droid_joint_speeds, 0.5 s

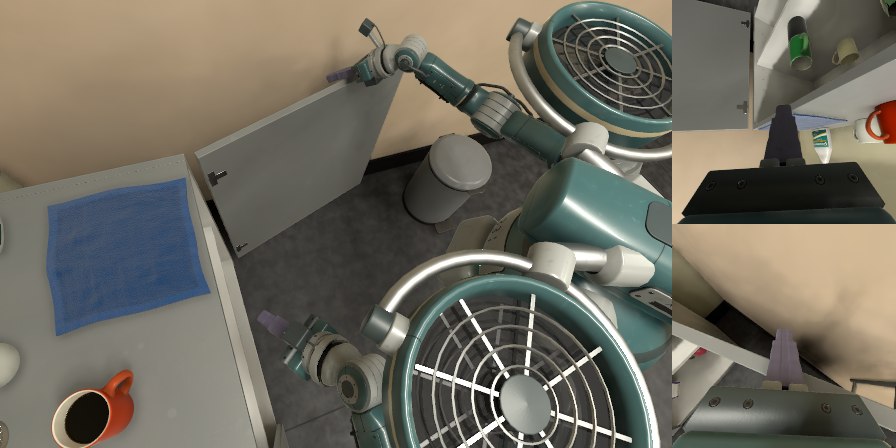R joints 57 31 -27 54 -138 57 11, 594 -316 776, 72 4 -69, -11 -98 -17, 0. L joints 39 83 -40 132 -128 58 -131, 403 276 833, 73 -8 -68, 10 99 0, 0. Torso joints 381. Camera 329 333 1475, 8 -39 -92, -87 -48 13

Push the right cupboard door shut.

[-0.62, 0.34, 0.13, 1.19, 0.18, 0.28, 0.15, 1.00, 0.00, 0.00, 0.00, 0.00, 0.00, 0.00, 0.00, 1.00, 0.001]
